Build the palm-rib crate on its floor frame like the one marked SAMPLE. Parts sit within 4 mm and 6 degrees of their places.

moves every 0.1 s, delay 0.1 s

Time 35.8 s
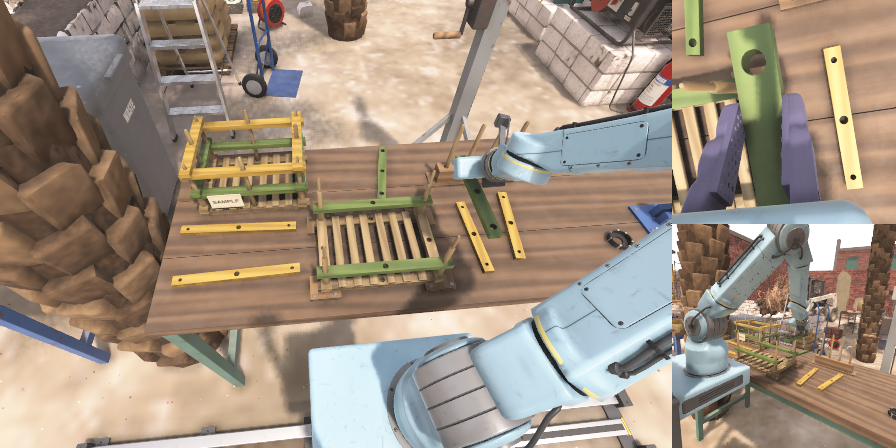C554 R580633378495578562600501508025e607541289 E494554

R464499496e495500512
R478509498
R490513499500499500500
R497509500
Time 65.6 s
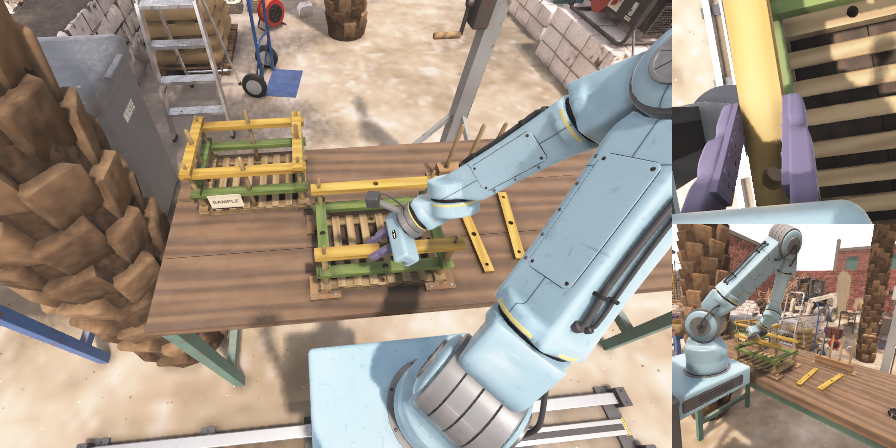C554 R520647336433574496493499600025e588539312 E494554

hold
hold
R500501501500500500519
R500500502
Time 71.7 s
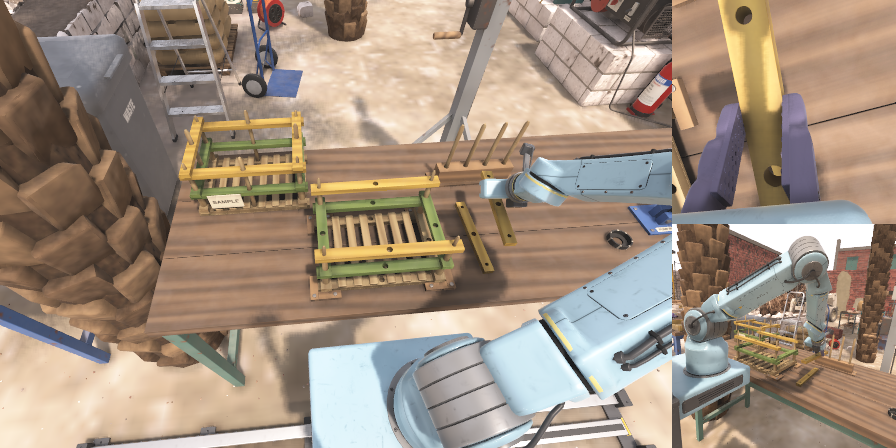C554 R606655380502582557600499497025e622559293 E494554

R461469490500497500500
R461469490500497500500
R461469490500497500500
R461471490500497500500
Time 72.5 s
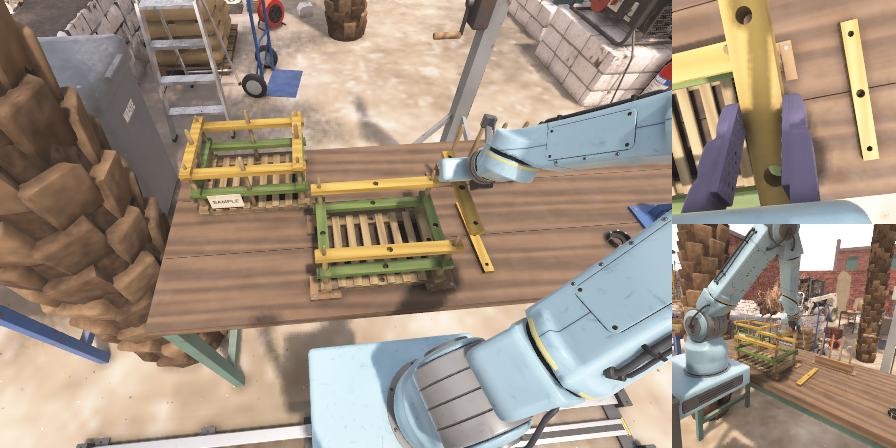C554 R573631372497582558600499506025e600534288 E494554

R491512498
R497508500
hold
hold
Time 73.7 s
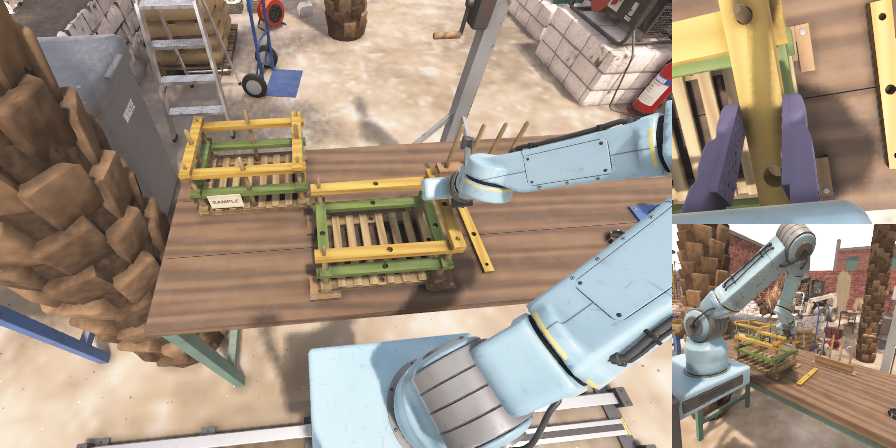C554 R567644371496582557600500508025e609546297 E494554

R500502500
hold
hold
R501501500500500501519
R502500500
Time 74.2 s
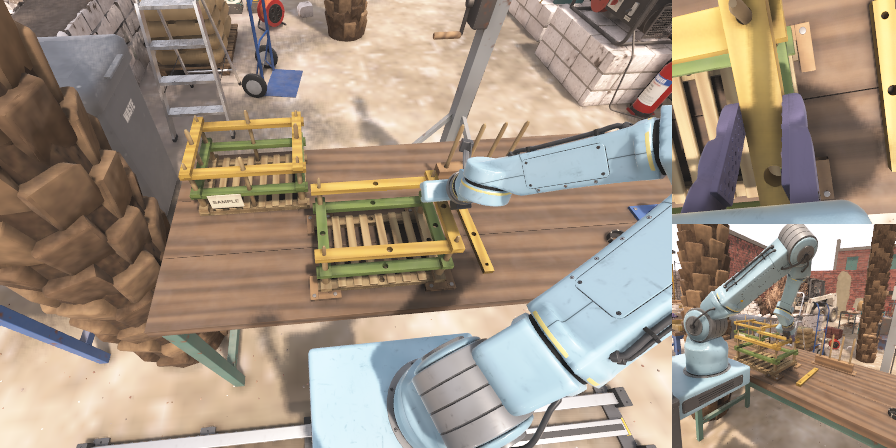C554 R567645371496582557600499508025e610548298 E494554

R503499500
R502496500
R502488501e493489492
R504480502e488482486
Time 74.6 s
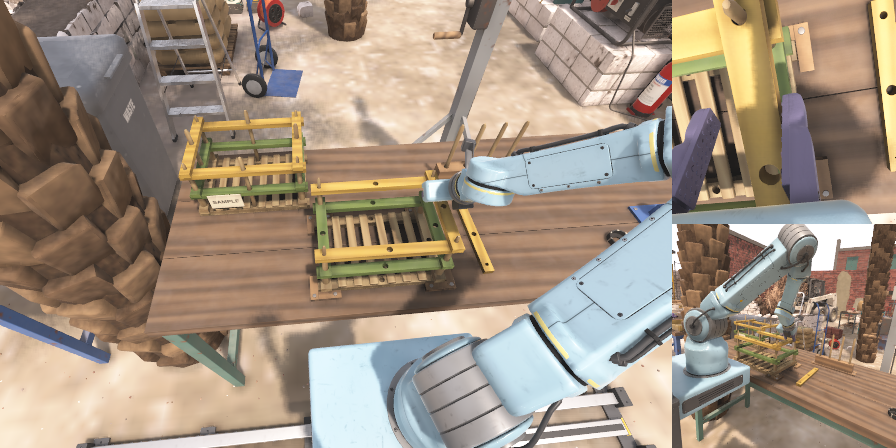C554 R568644371495582557600500508044e610547297 E494554

R516478506502500500500
R528482512503500500500
R538495517504500500500
R540509519504499500500
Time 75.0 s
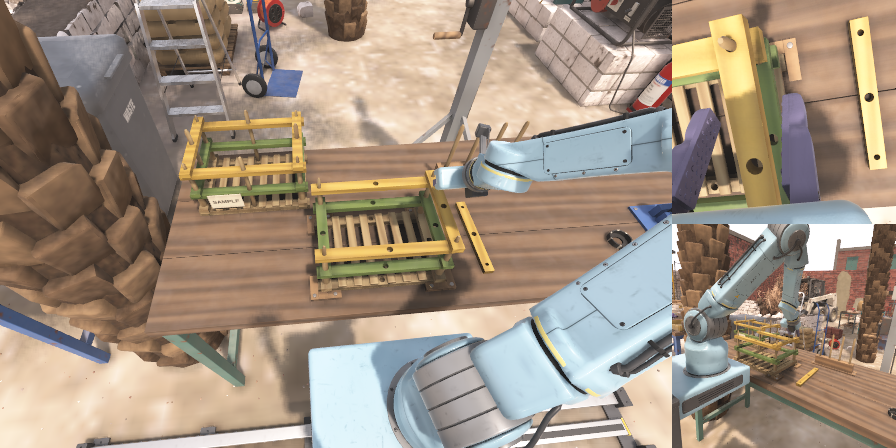C554 R573637373495581559600500508044e607540290 E494554

R537524516504499500500
R530534513504500500500
R524541510
R520543509502500500500e536554506
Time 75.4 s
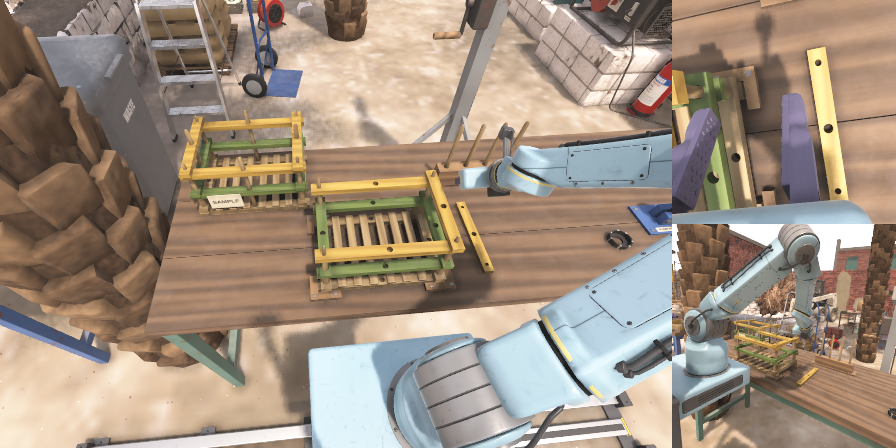C554 R591645380495577564600500509044e619553291 E494554

R517543507502499500500
R516543506502500501500
R512538506502500500500
R511531505
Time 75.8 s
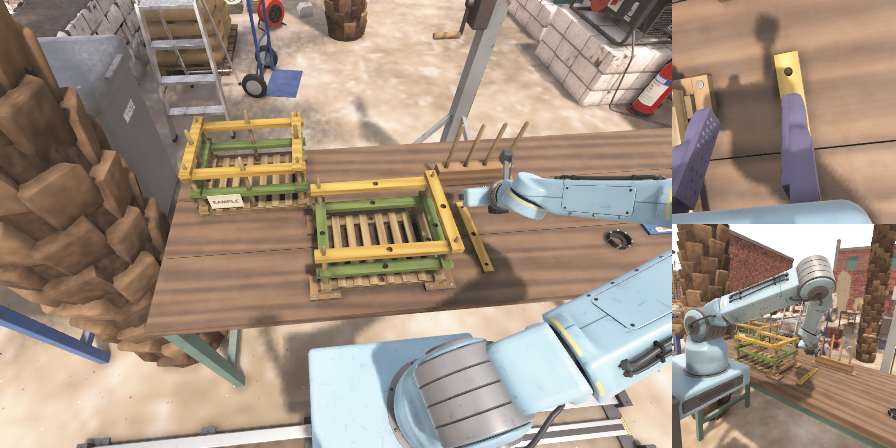C554 R598662383494576565600500509044e632576293 E494554

R509522503501500500500
R505515502
R502508501
hold
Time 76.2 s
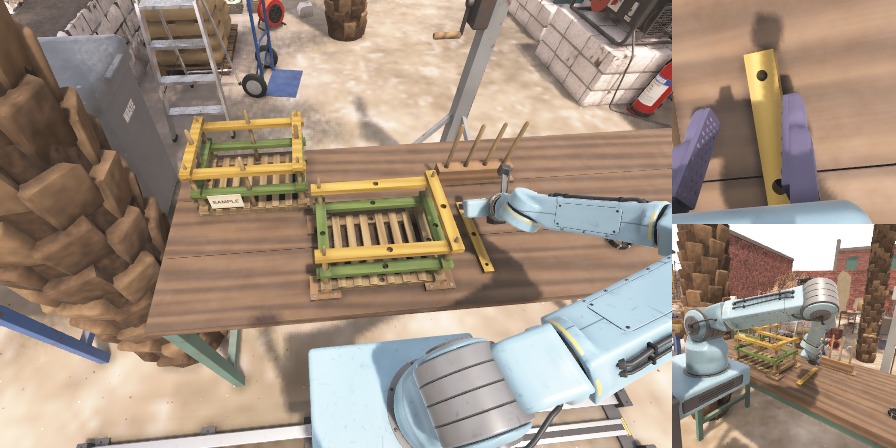C554 R602675385494574567600499509044e636587294 E494554

R500500500
hold
R500501500
R499507500
R498515500
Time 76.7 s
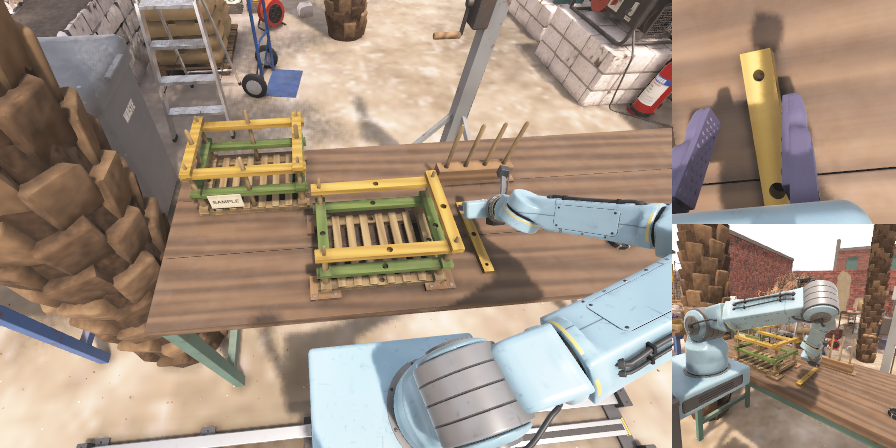C554 R603676385494574567600499509044e636588294 E494554

R498519500
R497519499
R496515499e506522497
R497511500500500500473
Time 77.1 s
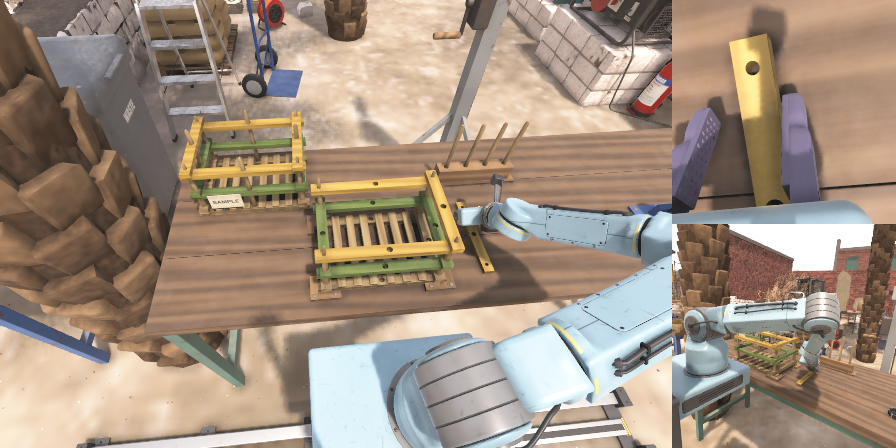C554 R601684385494574567600499509044e638596295 E494554

R498505500
R498502500
hold
hold
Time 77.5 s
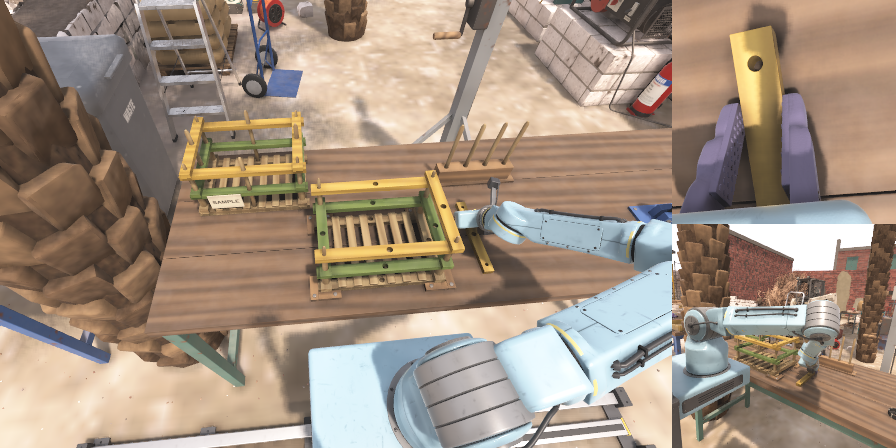C554 R600686385494574567600499509025e639601295 E494554

R500488499
R499475499
R496462499500500500490
R493454499e489456496
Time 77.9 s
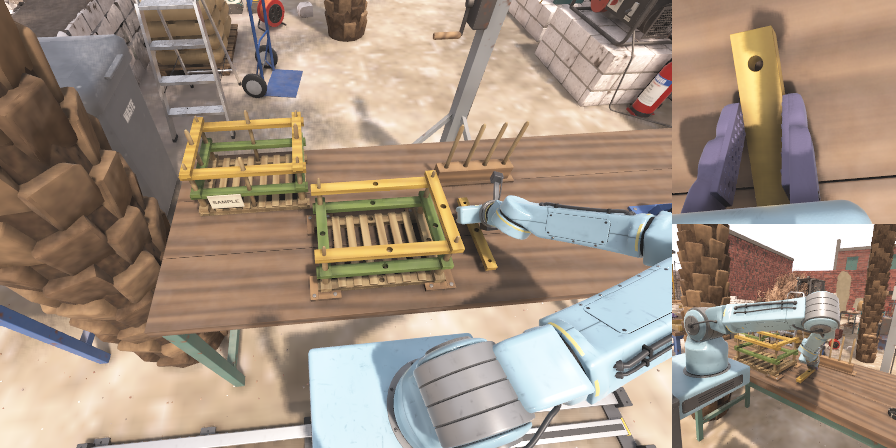C554 R600679384494574567600500509025e638595294 E494554

R490449499
R488449498
R484451498
R479451497
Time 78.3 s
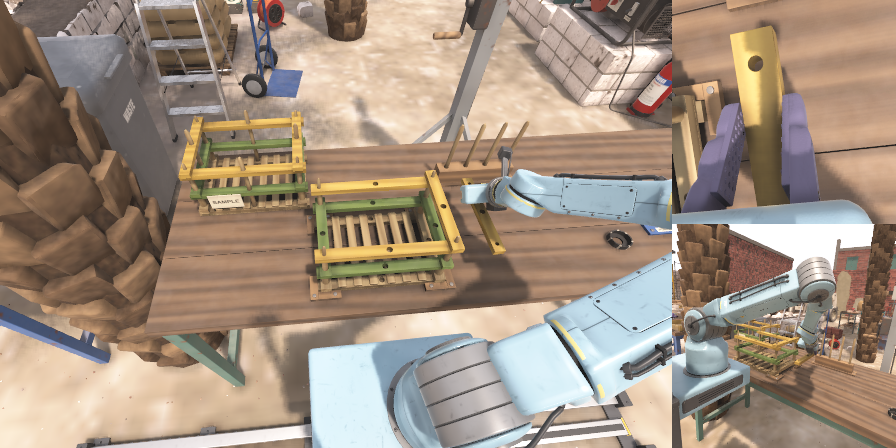C554 R596660384494574567600500509025e632574292 E494554

R472455496e473456496
R467459496e473462497
R463463495e472466499
R460468495e472470501
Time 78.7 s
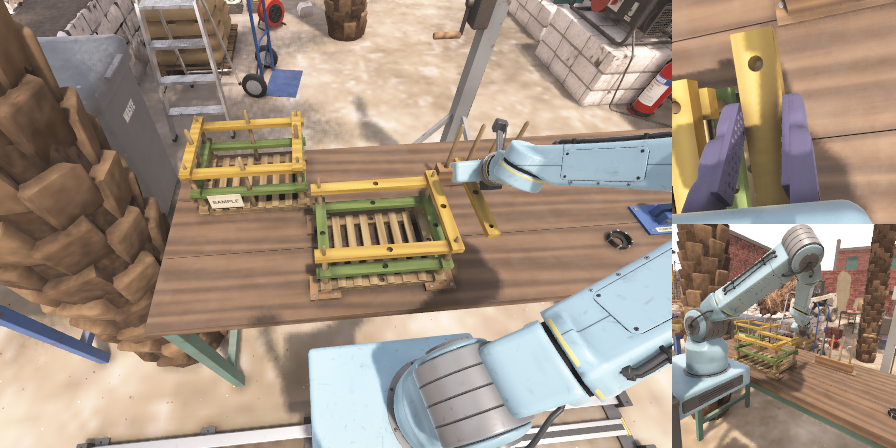C554 R583637382494574567600500509025e620554290 E494554

R455477494e476479508
R450486493e479486515
R449494493500501500500e481493522
R448498493e479497526
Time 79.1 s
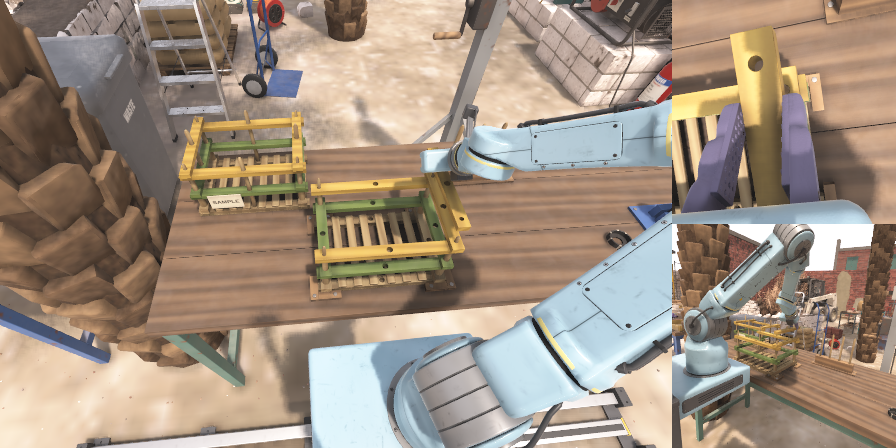C554 R562628380494574567600500509025e609544294 E494554

R447500493e476497529
R447500493e472497531
R448500493e469497531
R447500492e466498531
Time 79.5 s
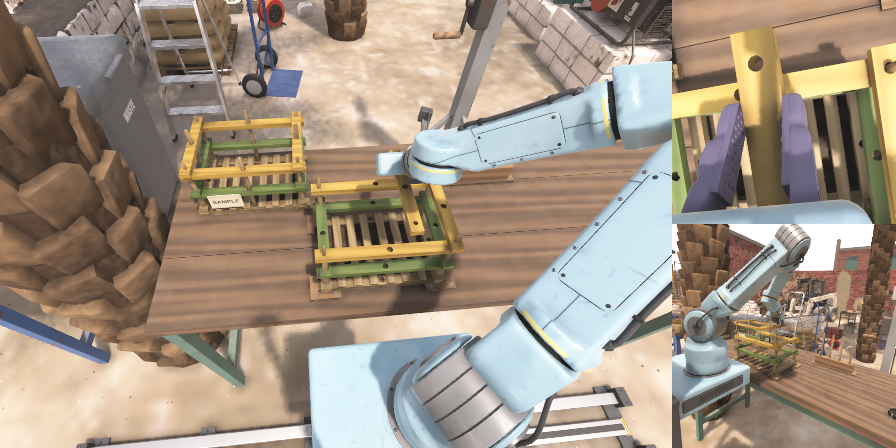C554 R539628378495574567600500508025e599543306 E494554

R447500493e462498530
R447500493e460499528
R447500493e458501526
R449501493e458502524
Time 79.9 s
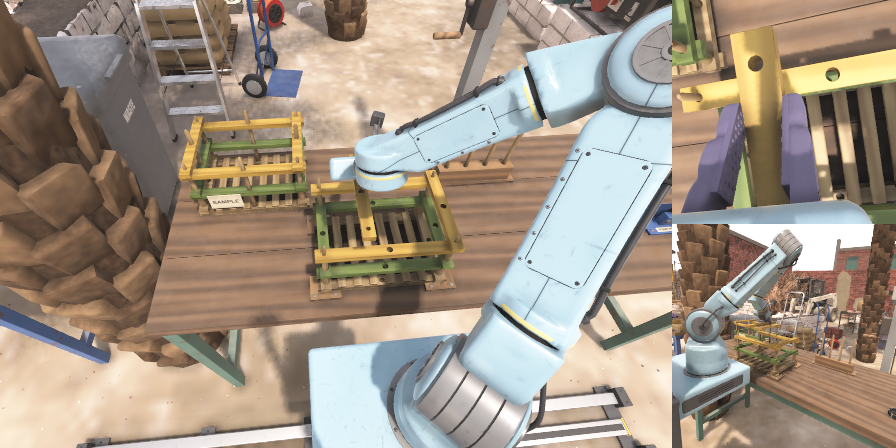C554 R516628375495574567600500508025e583542320 E494554

R456505494e462506523
R466511495e469509522
R480514497e479511518
R491515499
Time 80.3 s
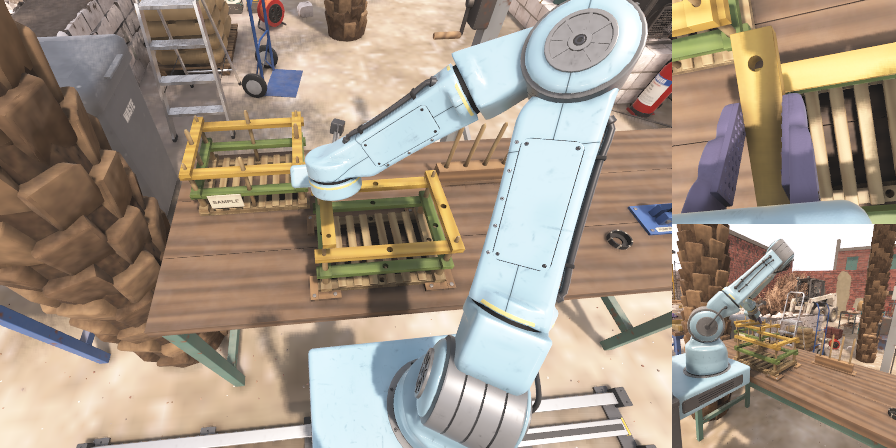C554 R498632373495574567600500508025e567544330 E494554

R498510499
hold
hold
hold
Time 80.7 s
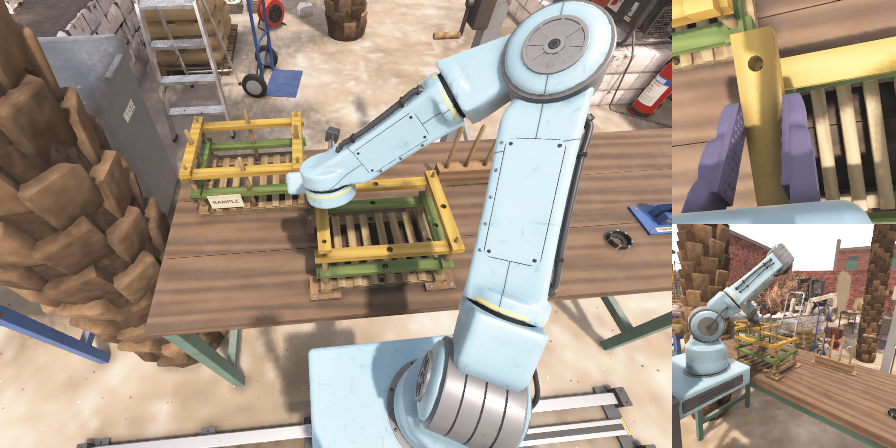C554 R497635373495574567600500508025e564547334 E494554

R499501501499501501500
R499502500
R499506500
R500511500
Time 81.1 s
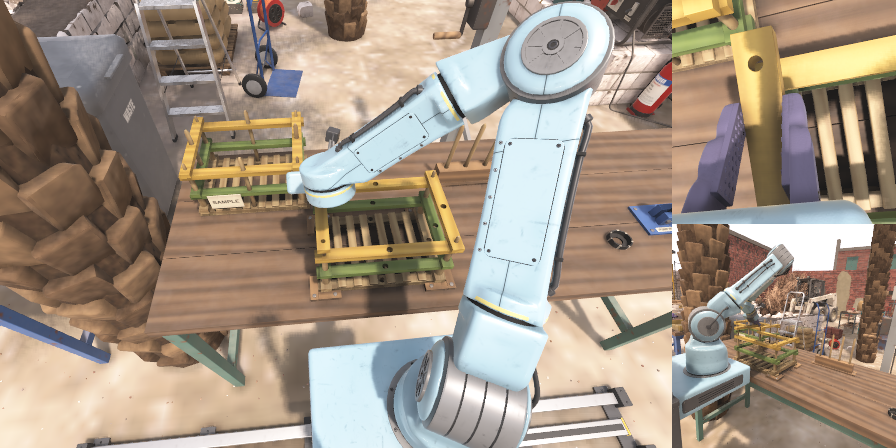C554 R496636373494575566600501507025e564548334 E494554

R500515500
R500517500
R500515500
R500512500
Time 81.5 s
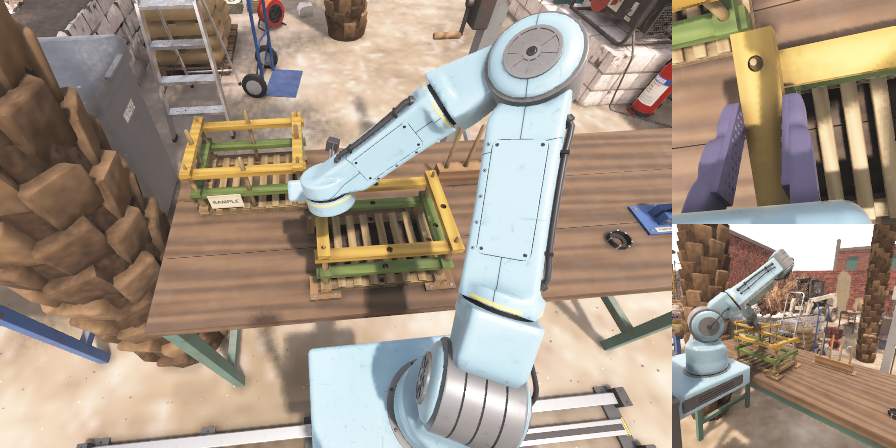C554 R496642373494575566600501508025e562551338 E494554

hold
R500502500
Re502503501
R500500500
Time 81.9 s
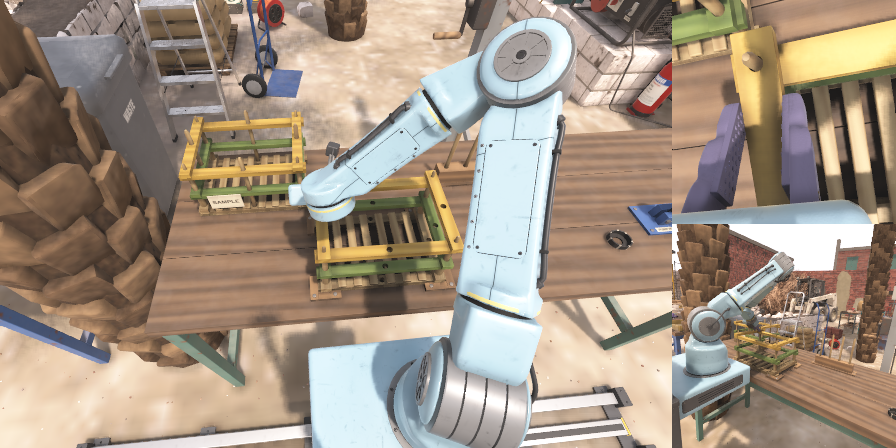C554 R496645373494575566600501508025e561553340 E494554

hold
R500500500500500500510
R501500500500500500509
hold
R502499500
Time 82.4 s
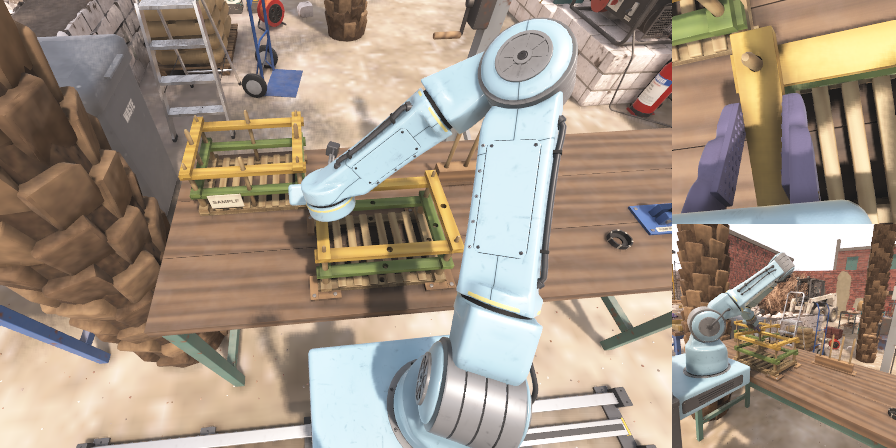C554 R496645373494575566600501508025e562554340 E494554

R502496500
R503486500
R503477501500501500500
R511471506501504500500e512481480
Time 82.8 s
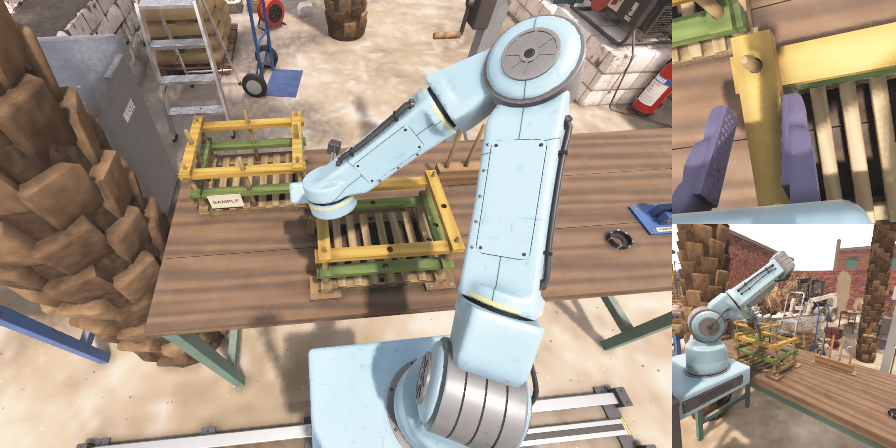C554 R497642373494575566600501508034e563551338 E494554

R522470512501507500500e518481477
R534478519501511500500e520486480
R542489524502515499500e519494487
R547496526502516499500e518499491
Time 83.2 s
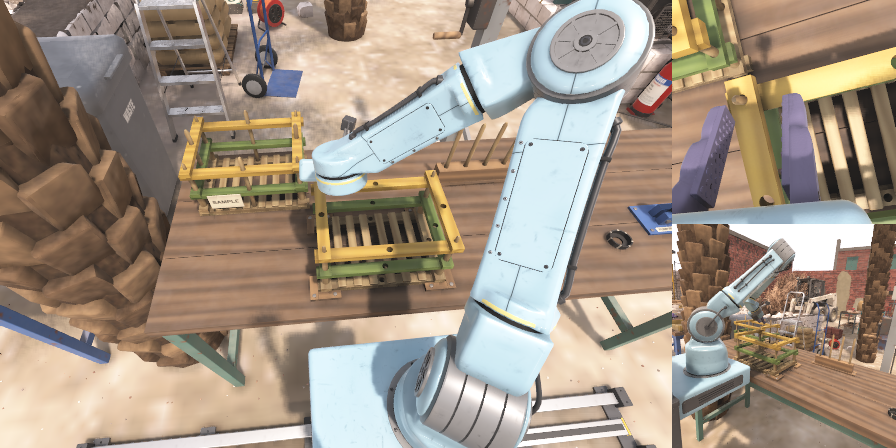C554 R504631376500574568600501500034e569544329 E494554

R548497525502516499500e517499493
R547498525503516500500e514501495
R547500526503516499500e513503497
R547501525502516499500e512505499
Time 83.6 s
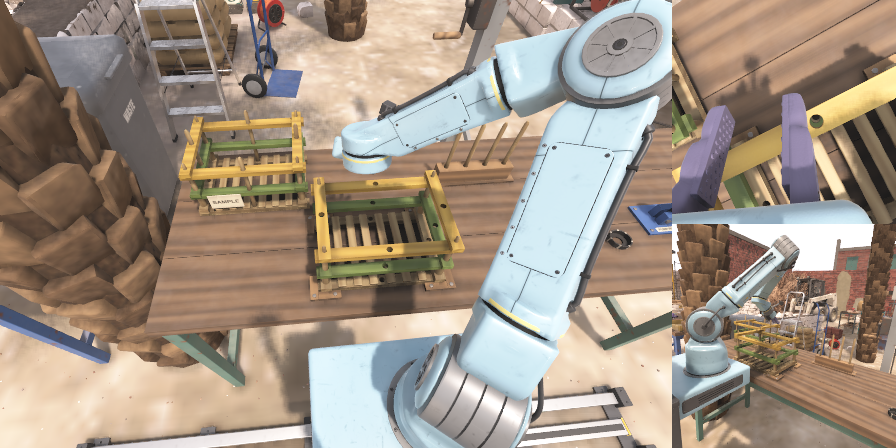C554 R527629388519571568596500473034e577544325 E494554

R547501525502516499500e511506501
R547502525502516499500e510508503
R547502524502516499500e509509504
R547502524502516498500e508510505
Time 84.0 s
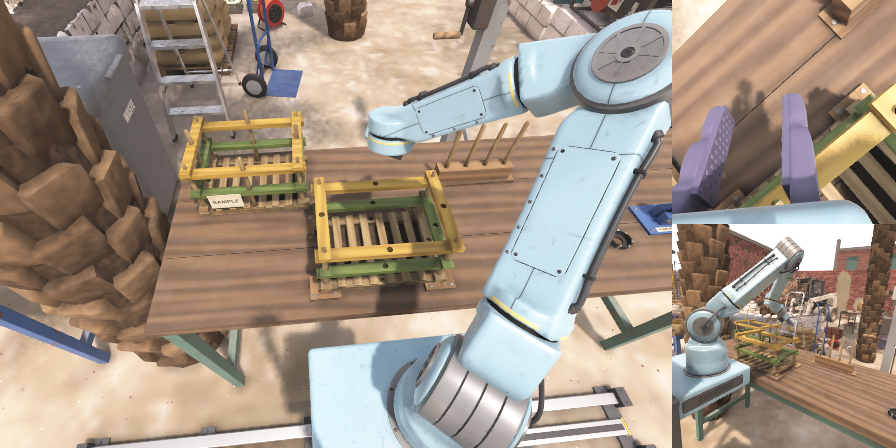C554 R546629398534569564588500453034e582546326 E494554

R546502524502516498500e506511507
R546501524502516498500e506512508
R544501523502515498500e505513509
R539503520501513499500e504513510
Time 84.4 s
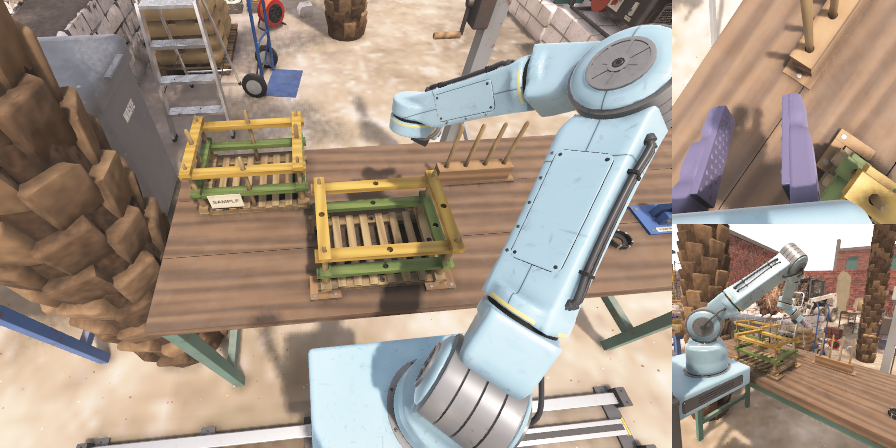C554 R570630409552566554572500431034e585551328 E494554

R532503517501511499500e502512509
R524503513501508499500e501510508
R516503509501505499500e501508506
R508502504501503499500
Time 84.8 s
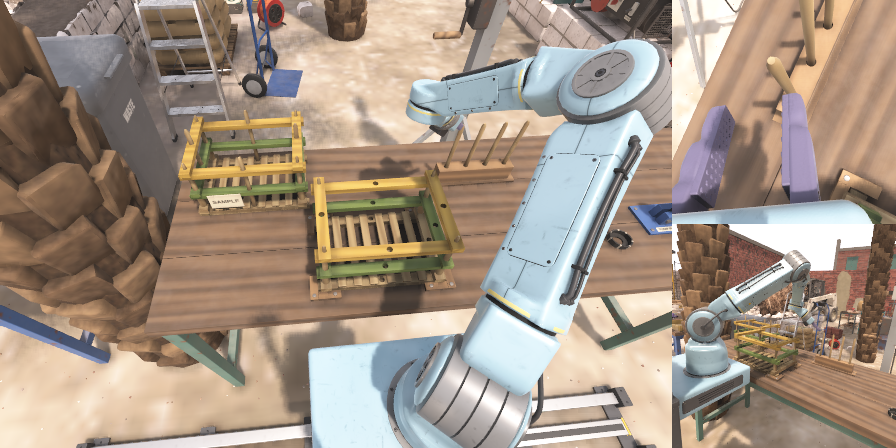C554 R584632416561565545559499419034e587556332 E494554

hold
R499499500500500500500
hold
hold
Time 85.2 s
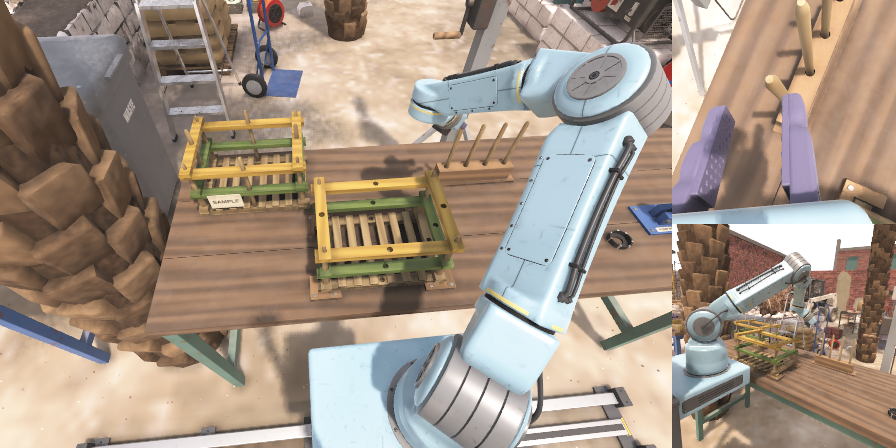C554 R586632417563564543557500418034e587558333 E494554

R505508503
R511517507
R515522509
R514520509
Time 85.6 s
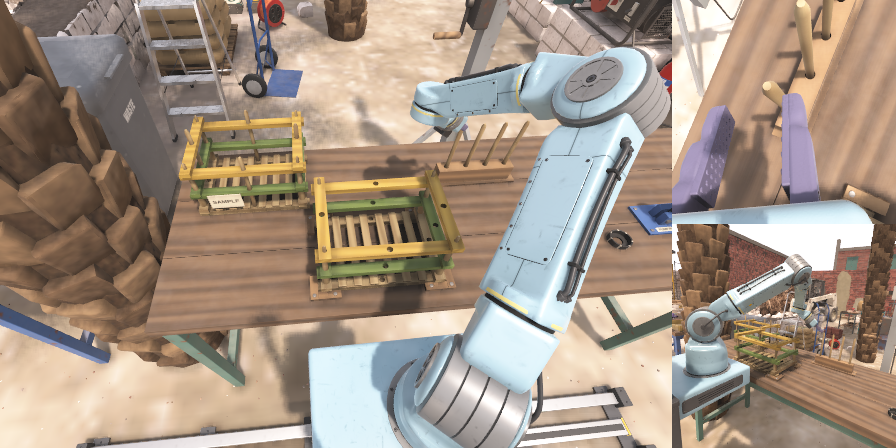C554 R588634418563564543557500418034e588560334 E494554

R508516508e506516507
R503512508500500500466
R500507505
R499501503
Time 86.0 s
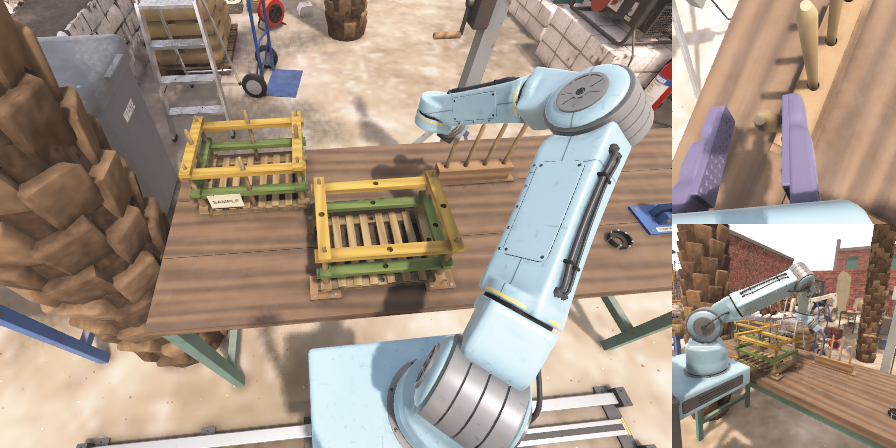C554 R592642422563564543557499418034e590567337 E494554

hold
hold
hold
hold
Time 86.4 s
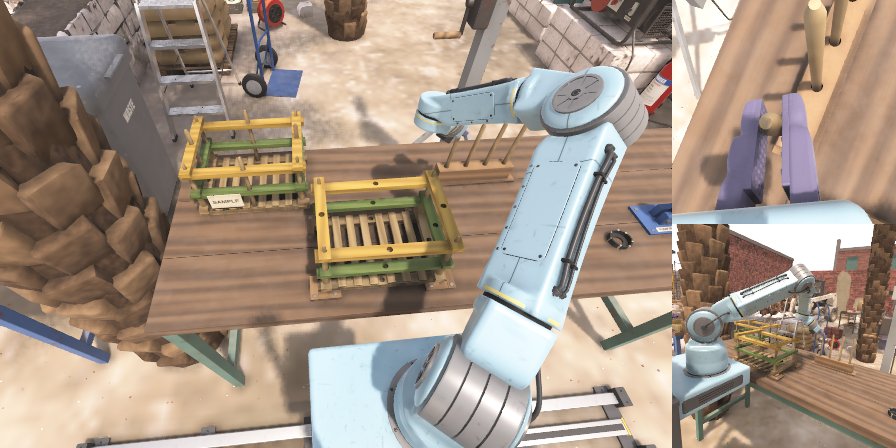C554 R592643423563564543557499418011e589567338 E494554

R500488500
R500474500
R499460499e497478487
R497452498500499500500e496475484
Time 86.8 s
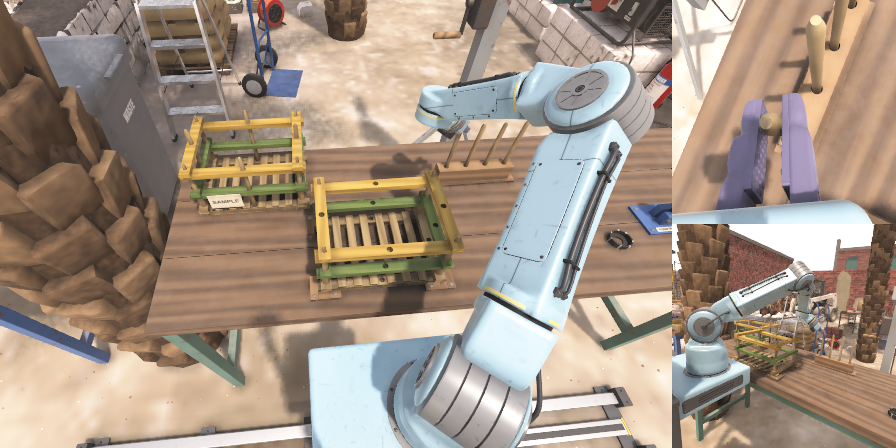C554 R592638423563564543557499418010e589564336 E494554

R489452492500498500500e493471481
R478456485500497500500e490469479
R468466478500495500500e489470479
R462473474500494500500e488472479
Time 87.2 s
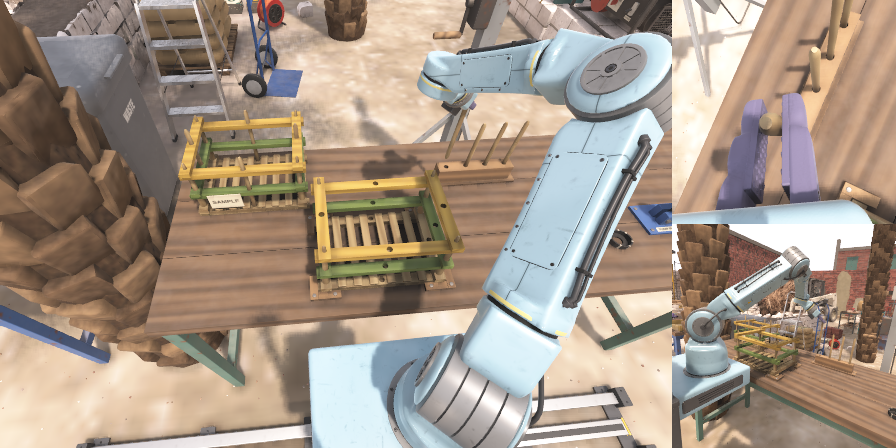C554 R589620421562564545559500419010e586551328 E494554

R460475472500493500500e486473479
R459476472500493500500e485475479
R459477472500493500500e484476479
R459477472500494500500e483478479
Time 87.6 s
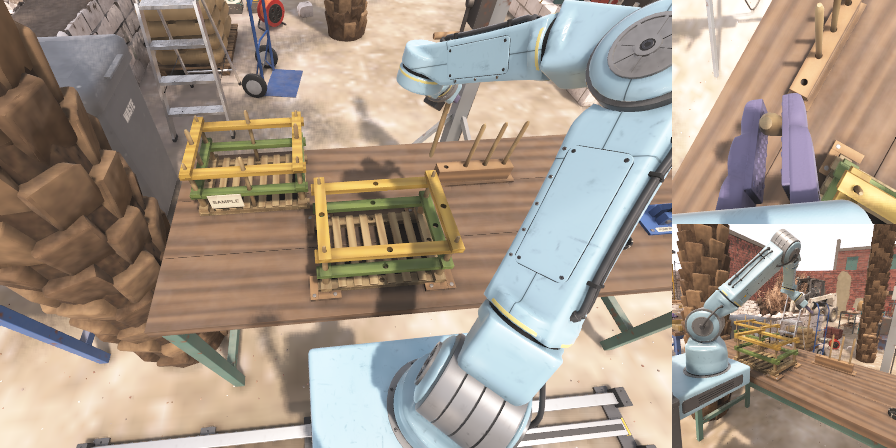C554 R570606408557564552567500426010e580540319 E494554

R458476472499494500500e482479478
R458476472499493500500e482480477
R459477472500493500500e482481477
R460478473500494500500e482483478
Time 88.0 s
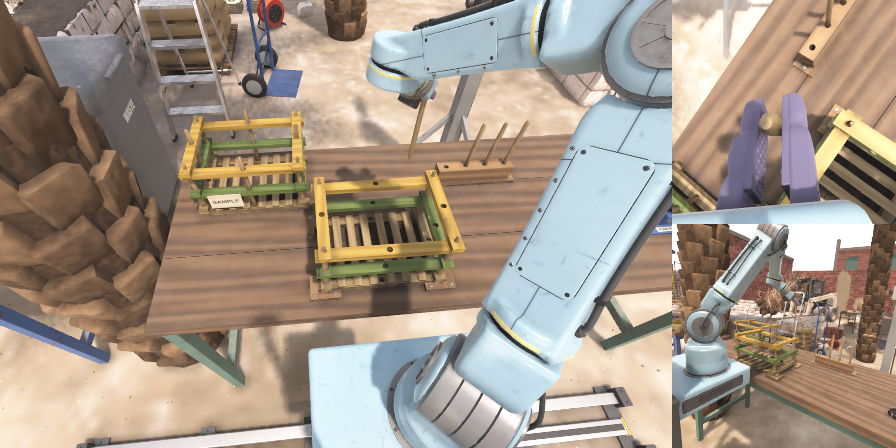C554 R551596396551564557575499434010e572530309 E494554

R460486473500494500500e483487483
R462498475500494500500e486492490
R476516484500496500500e493500504
R491530494e499508517
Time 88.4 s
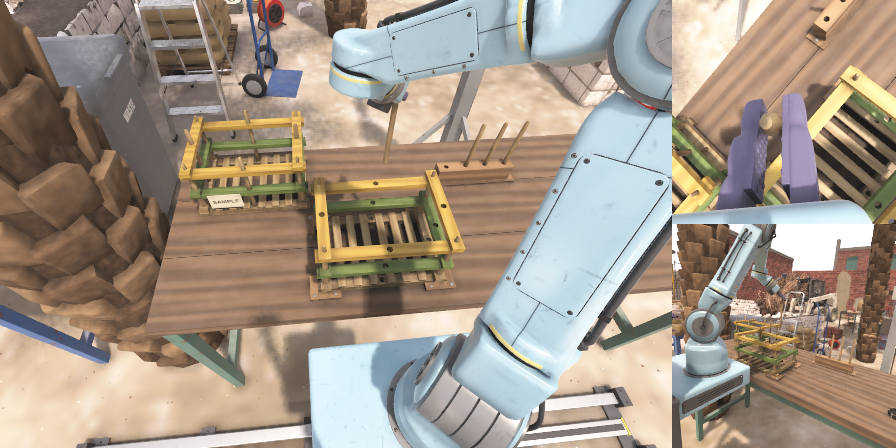C554 R534590385545564562581500441010e565524302 E494554

R499531499
R499522500
R499510499
hold
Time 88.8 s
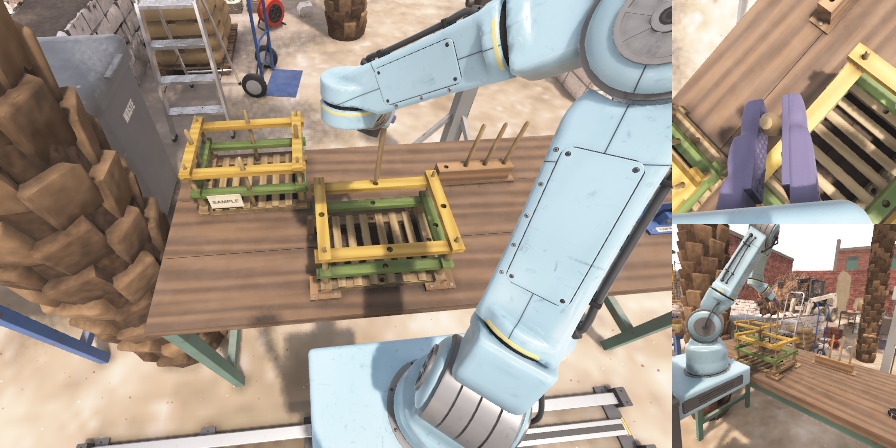C554 R531601383545564562581500442010e564527308 E494554

R501500500
hold
R500500501500499500500
R500501501501499500500
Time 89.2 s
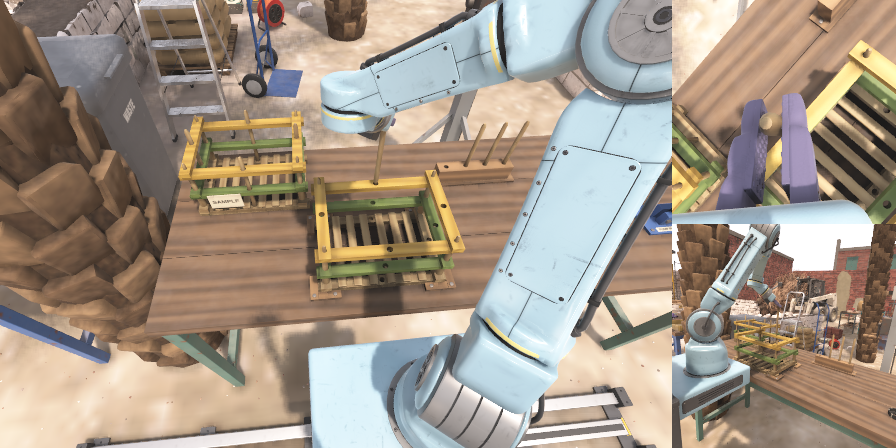C554 R531602383545564562581500442010e564528309 E494554

R500502501
R500507500501500499500
R500513500
R500519500
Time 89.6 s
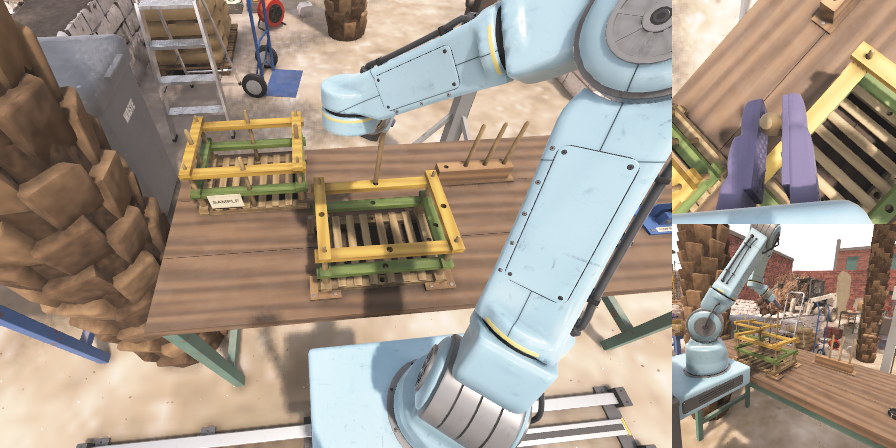C554 R531603383545563564582500443010e564528310 E494554

R500524500e503511518
R500529500e503515522
R500533500e501516523
R500530500e499515521
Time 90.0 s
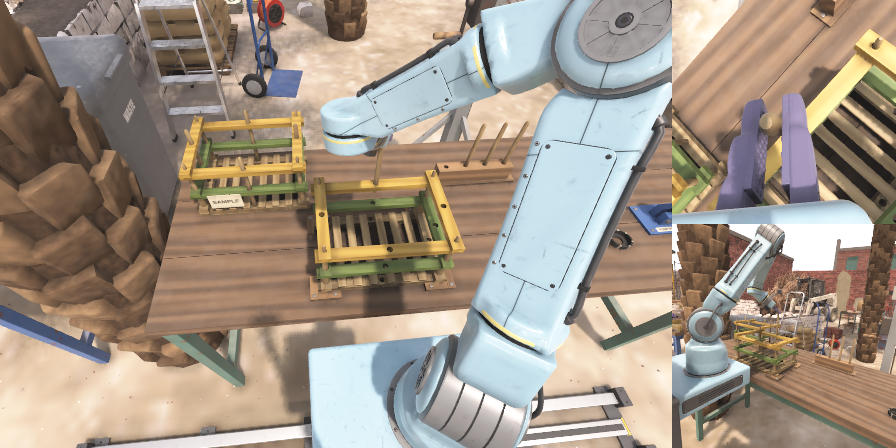C554 R531612383545563564582500443010e564533317 E494554

R500525500
R500525500
R500527500
R500530499
